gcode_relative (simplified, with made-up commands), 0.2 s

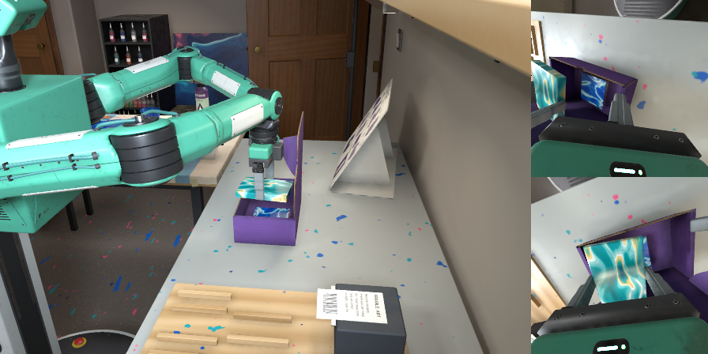R 611 99 124, 0 0 -100, 12 99 0, 89. L 570 259 87, 0 -47 -88, -2 88 -47, 0. Base. Camera 749 -879 598, -12 90 -41, 99 13 -2

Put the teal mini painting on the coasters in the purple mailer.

T1 G91 G1 X4.8 Y23.5 Z-29.7 A-0.2 B0.3 C4.4 S78.0
T2 G91 G1 X0.1 Y0.3 Z-0.1 A0.0 B0.0 C0.0 S0.3
